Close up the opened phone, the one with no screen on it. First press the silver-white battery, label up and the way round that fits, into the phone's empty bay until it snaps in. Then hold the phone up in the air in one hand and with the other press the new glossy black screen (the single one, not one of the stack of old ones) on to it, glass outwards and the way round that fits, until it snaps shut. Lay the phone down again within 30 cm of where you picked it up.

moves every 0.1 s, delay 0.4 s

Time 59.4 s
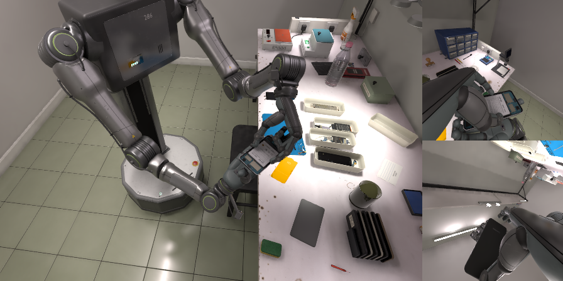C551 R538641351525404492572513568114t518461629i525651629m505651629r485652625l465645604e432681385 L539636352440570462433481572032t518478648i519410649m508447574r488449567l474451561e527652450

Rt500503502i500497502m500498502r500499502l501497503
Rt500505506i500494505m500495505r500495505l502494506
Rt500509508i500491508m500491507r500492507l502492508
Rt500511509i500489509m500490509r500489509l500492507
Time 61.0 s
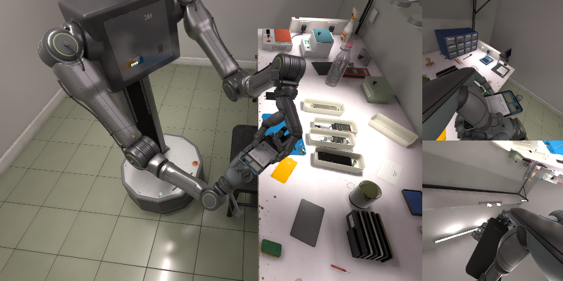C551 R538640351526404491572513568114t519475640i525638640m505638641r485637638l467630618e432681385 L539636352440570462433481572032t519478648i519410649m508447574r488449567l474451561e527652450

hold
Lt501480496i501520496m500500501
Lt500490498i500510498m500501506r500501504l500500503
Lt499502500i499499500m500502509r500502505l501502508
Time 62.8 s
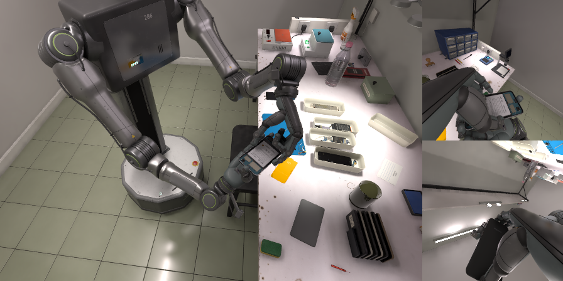C551 R538639351526404491572513568114t517474640i526637641m505637642r485637638l467627619e432681385 L539635351440570462433481572041t518485648i517403649m508448588r489452578l475454571e528651450

L522489520
L532491530
L542494539
L548497546
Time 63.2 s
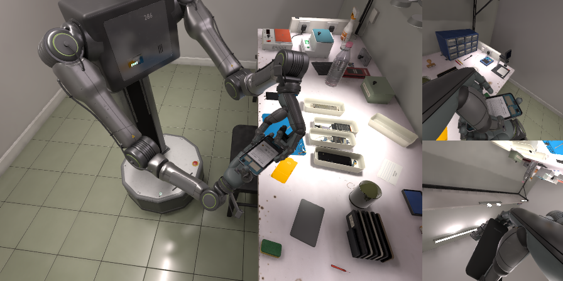C551 R538639351526404491572513568114t518474640i525637641m505637642r485636638l467627619e432681385 L542632353440570462433481572041t518485648i517404649m508448588r489453579l475454571e530648450

L551499550
L549502552500499500500
L545506553500496499500
L537511555501492499500
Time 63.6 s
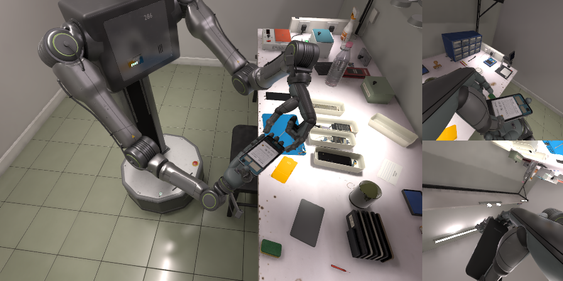C551 R538639351526404491572513568114t518474640i525637641m505637642r485636638l467627619e432681385 L553630362440570462433481572041t518485648i517404649m508448588r489453579l475454571e541647459

L527516556501487499500
L518522558502483499500
L510527559502479499500
L505529560502477498500
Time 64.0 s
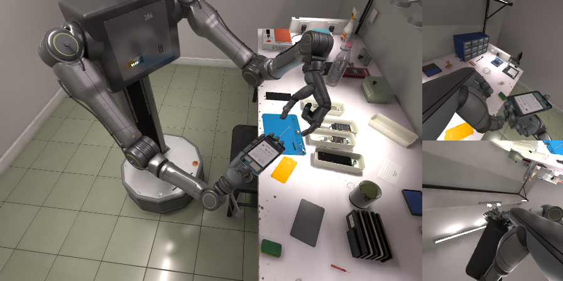C551 R539639351526404491572513568114t518474640i525637641m505637642r485636638l467627619e432681385 L568632378441570460430482569041t518485648i517404649m508448588r489453579l475454571e551648474

Rt500537509i499476507 L503531560502476498500
L502531560503475498500
L501532560503475498500
L501532560503474498500
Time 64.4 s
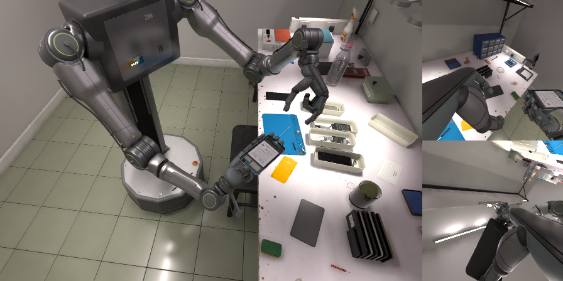C551 R539639351526404491572513568114t518474640i525637641m505637642r485636638l467627619e432681385 L573640396452572450417482553041t518485648i517404649m508448588r489453579l475454571e552658492

L501532559503474498500
L501532559502474498500
L501532559503475498500
L501532559503475498500
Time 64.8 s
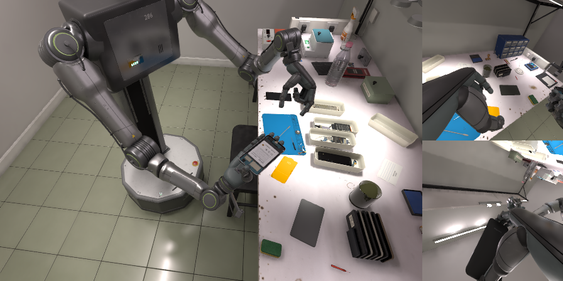C551 R539639351526404491572513568114t518474640i525637641m505637642r485636638l467627619e432681385 L575650414468574441406483529041t518485648i517404649m508448588r489453579l475454571e547669509

L501532558503474499500
L501532558503474498500
L501532557502474498500
L501533558503474498500
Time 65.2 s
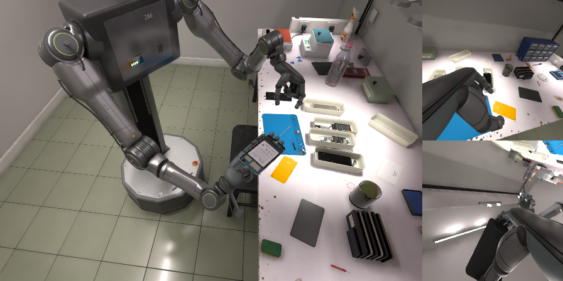C551 R539639351526404491572513568114t518474640i525637641m505637642r485636638l467627619e432680385 L577660432487576436401484502041t518485648i517404649m508448588r489453579l475454571e539677524

L502533558503474498500
L502533557503473498500
L502532557503473498500
L502533557503473498500
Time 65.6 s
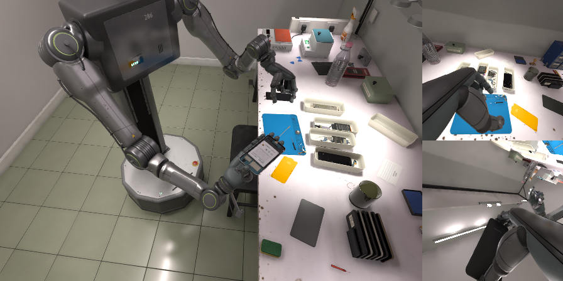C551 R539639351526404491572513568114t518474640i525637641m505637642r485636638l467627619e432680385 L579670450505577437404486475041t518485648i517404649m508448588r489453579l475454571e529684536

L502533557503473498500
L502533557503474498500
L502533557503473498500
Rt500538509r501496501 L502533557503473498500
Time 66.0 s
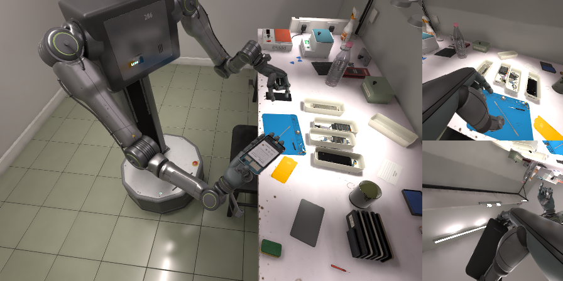C551 R539639351526404491572513568114t518474640i525637641m505637642r485636638l467627619e432680385 L581682470526579444416489446041t518485648i517404649m508448588r489453579l475454571e517690545

L503533556503473498500
L503533556503474498500
L503533556503474497500
L503533556503474497500
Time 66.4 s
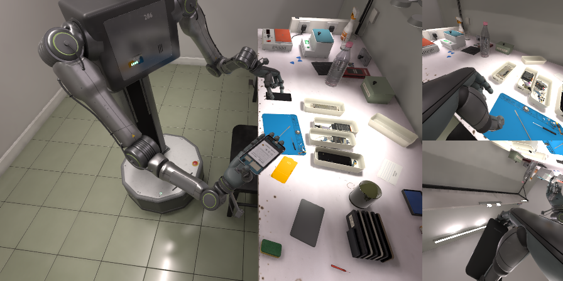C551 R539639351526404491572513568114t518474640i525637641m505637642r485637638l467627619e432680385 L583691486539579454432492428041t518485648i517404649m508448588r489453579l475454571e506693553

L503533555503473498500
L503531553503474498500
L503528548503477498500
L502523541502481498500
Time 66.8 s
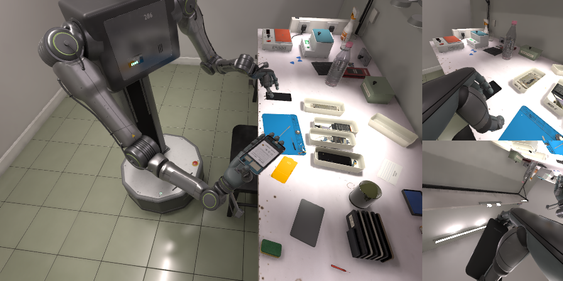C551 R539639351526404491572513568114t518474640i525637641m505637642r485637638l467627619e432680385 L585702506553579470457495410041t518485648i517404649m508448588r489453579l475454571e498693560

L501517531502485499500
L500510520501490499500
hold
hold
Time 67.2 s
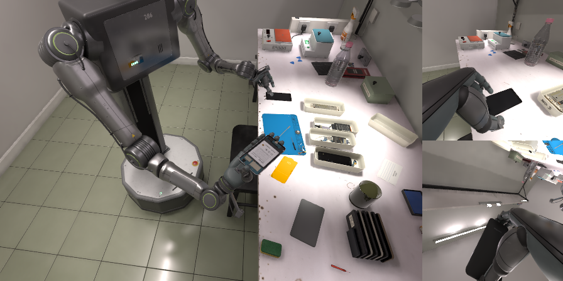C551 R539639351526404491572513568114t518474640i525637641m505637642r485637638l467627619e432680385 L586711521560579486479498402041t518485648i517404649m508448588r489453579l475454571e495692564

hold
L499499501
hold
hold
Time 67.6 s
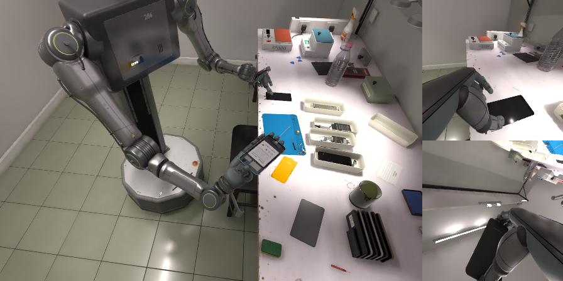C551 R539639351526404491572513568114t518474640i525637641m505637642r485637638l467627619e432680385 L587713525561578490485499401041t518485648i517404649m508448588r489453579l475454571e495692565

L502500499i500499500
L507502497
L515506495
L521509493
L526512492i501500500
L526513492
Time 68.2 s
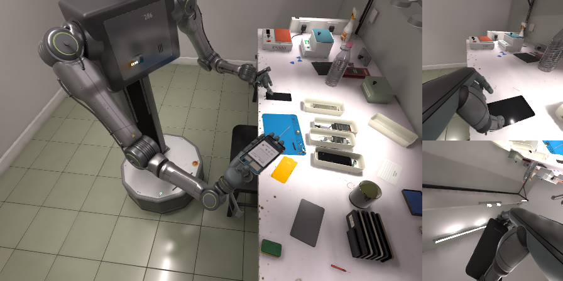C551 R539639351526404491572513568114t518474640i525637641m505637642r485637638l467627619e432680385 L588714525561579490486499401041t517485648i517404649m508448588r489453579l475454571e496692565

Rt500539509i499477507m500488502r500496501 L521512493
L515512495
L508510497
L503509499
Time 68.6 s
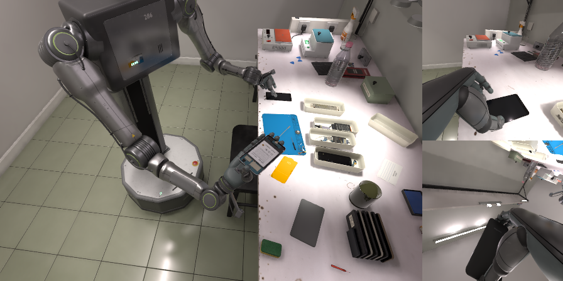C551 R539639351526404491572513568114t518474640i525637641m505637642r485637638l467627619e432680385 L595718523561579490486499401041t517485648i518404649m508448588r489453579l475454571e501691562

L500507500
L499505500
L499503500
hold
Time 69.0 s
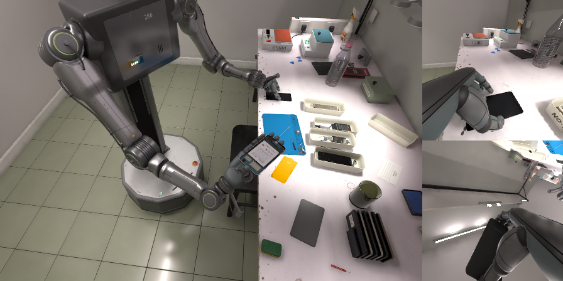C551 R539639351526404491572513568114t518474640i525637641m505637642r485637638l467627619e432680385 L599721521561579490486499401041t517485648i518404649m508448588r489453579l475454571e503692559

Lt500501500
Li499500500
hold
hold
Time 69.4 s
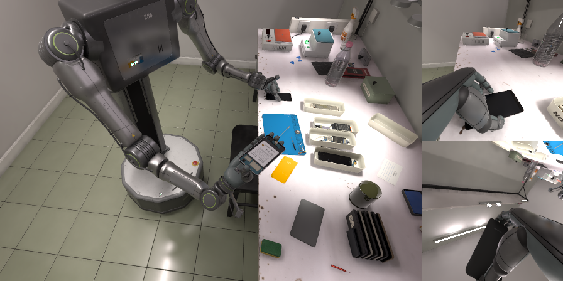C551 R539639351526404491572513568114t518474640i525637641m505637642r485637638l467627619e432680385 L599723521561578490486499401041t518485648i518404649m508448588r489453579l475454571e502692559

Lt500497500i500503500
Lt500495500i500505500
hold
Lt500495500i500505500
Rt499540509r501496501 Li499505500
Lt499496500i499505500
Li499505500
Lt500497500i500506500
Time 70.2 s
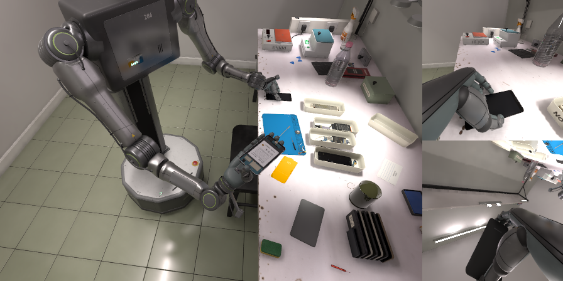C551 R539639351526404491572513568114t518474640i525637641m505637642r485637638l467627619e432680385 L599723521561578491486499401035t518481648i518406649m508448588r489453579l475454571e502692559

Lt500496500i500506500
Lt500501500i500502500
Lt500493499i500509498m500500499r500499499l500500499
Lt500485497i501516496m500500496r500500496l500500497
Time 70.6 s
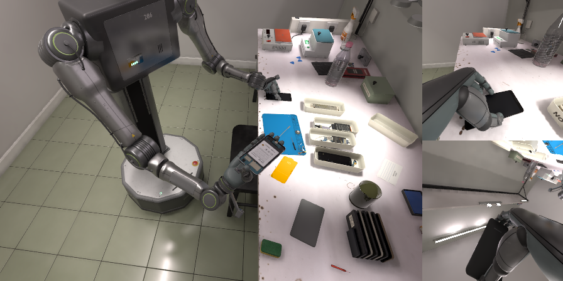C551 R539639351526404491572513568114t518474640i525637641m505637642r485637637l467627619e432680385 L599723521561578491486500401031t518478648i518410650m508448588r489453579l475454571e502692559

Lt501479496i502522495l501500497
Lm500500496r500500496l501499497
Lm500500496r500500496l501499497
Lm500500496
Lm500500496r500500497l500500497
L499499500m500500496r499499497l500500497
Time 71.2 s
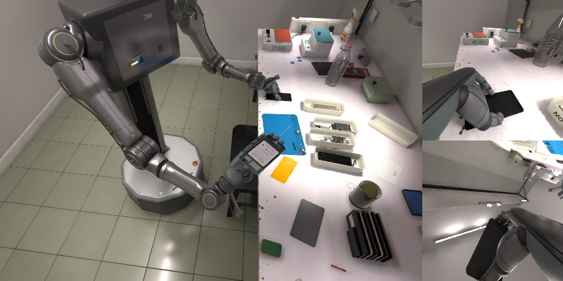C551 R539639351526404491572513568114t518474640i525637641m505637642r485637637l467627619e432680385 L599723521561578491486499401031t519478648i518410649m508448584r489452574l475453567e502692559

L499497500
L499495500m500500497r500499497l500499498
L499493499
Ri499478507 L499491500m500499498r500499498l500499498
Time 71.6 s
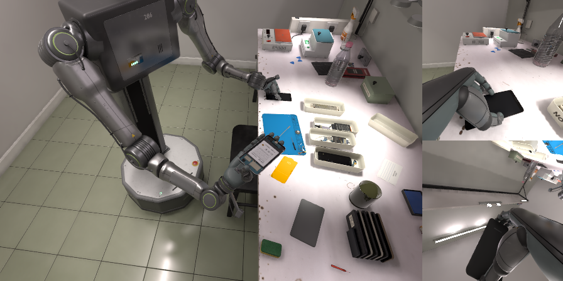C551 R539639351526404491572513568114t518474640i525637641m505637642r485637637l467627619e432680385 L599723521561578490486499401031t519478648i518410649m508448578r488452570l475453563e502692559

L498492500
hold
Lm500499499r499498499l500499499
R498499500
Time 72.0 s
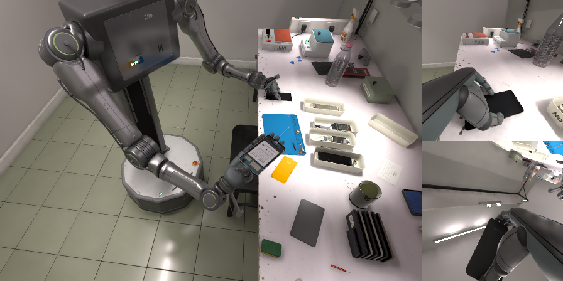C551 R539639351526404491572513568114t518474640i525637641m505637642r485637637l467627619e432680385 L599721521561579490486499401031t518478648i518410649m508448576r489451568l475452562e503692559

L499498500
hold
hold
hold
hold
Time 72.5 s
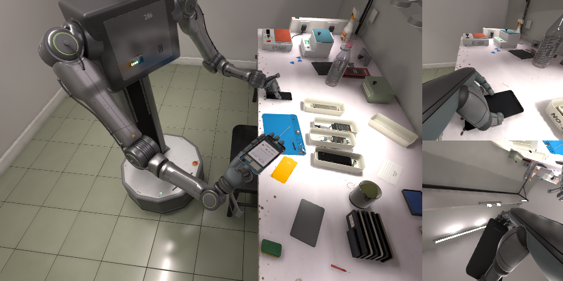C551 R539640351526404491572513568114t518475640i525638641m505637642r485637637l467627619e432680385 L599720521561579490486499401032t518478648i518410649m508446575r488449567l474450560e503691559

L498498499
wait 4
Rt501539509i499478507r500495502 L499494496500501500500
L498489492500503500500
L497481485499507501500
L496474479499511501500
L495464471498516501500
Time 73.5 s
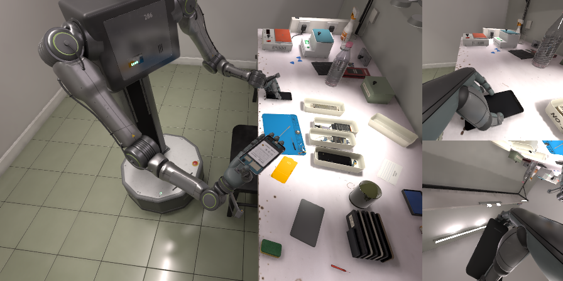C551 R539640351526404491572513568114t518475640i525638641m505637642r485637637l467627619e432680385 L599720521561579490485499401032t518478648i518410649m508446575r488449567l474450560e503692559

L495456464498519501500
L494450457498522502500
L494448453498524502500
L493447451498525502500
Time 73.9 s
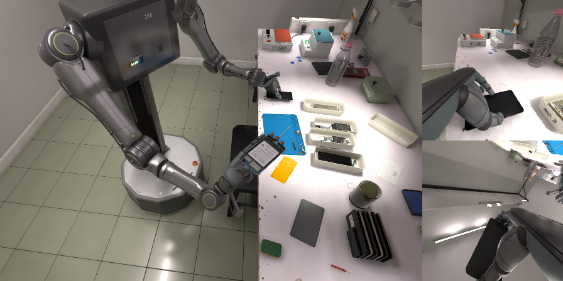C551 R539640351526404491572513568114t518475640i525638641m505637642r485637637l467627619e432680385 L598715516559579485478498402032t518478648i518410649m508446575r488449567l474450560e504691559

L493448450497526502500
Rt499539509r501494502 L493448450497526502500
L493450449497527502500
L493451449497527502500
